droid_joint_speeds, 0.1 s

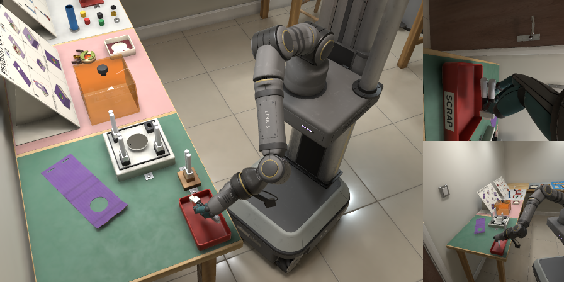R joints 0 57 41 78 -102 69 64, 621 113 66, 10 -64 -76, 99 3 10, 3, tips 14 30 104, 21 44 105, 2 46 106. Torso joints 500. Base. Camera 1042 553 1008, -47 -46 -75, -71 71 1

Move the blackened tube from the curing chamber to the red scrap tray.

[-0.03, 0.13, -0.11, 0.15, -0.38, 0.04, 0.51, 1.00, 0.000, 0.000, 0.000, 0.000, 0.000, 0.000, 0.000, 0.000, 0.000, 0.001, 0.000, 0.000, 0.00]
